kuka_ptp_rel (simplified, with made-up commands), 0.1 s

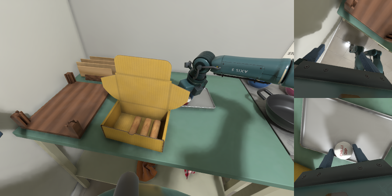R joints 95 48 -103 91 -93 69 -153, 545 -245 29, 20 6 -98, 30 -95 0, 59. L joints 127 87 -114 113 97 -101 26, 355 426 133, 0 0 -100, 0 -100 0, 110. Torso joints 314. Base. Head -7 41. Camera 113 -10 430, 75 -9 -66, -12 -99 0

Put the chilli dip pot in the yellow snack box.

R: PTP_REL {A1 0.02, A2 0.01, A3 0.00, A4 -0.04, A5 0.02, A6 0.04, A7 -0.06}
R: GRIP(57.4)
